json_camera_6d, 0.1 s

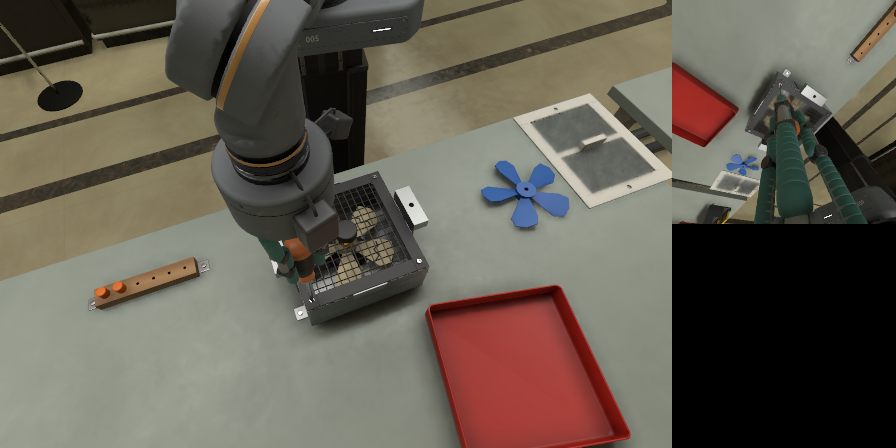R -45 44 481, 4 51 86, -99 12 -3, 31. Base. Camera 687, -4 -50 -86
{"arm": {"position": [-0.045, 0.044, 0.481], "rotation": [0.120, 0.852, -0.509, -0.992, 0.123, -0.028], "gripper": 0.031}, "base": [0.000, 0.000, 0.000]}

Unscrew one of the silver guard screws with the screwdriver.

{"arm": {"position": [-0.045, 0.045, 0.483], "rotation": [0.601, 0.679, -0.421, -0.798, 0.534, -0.279], "gripper": 0.022}, "base": [0.000, 0.000, 0.000]}
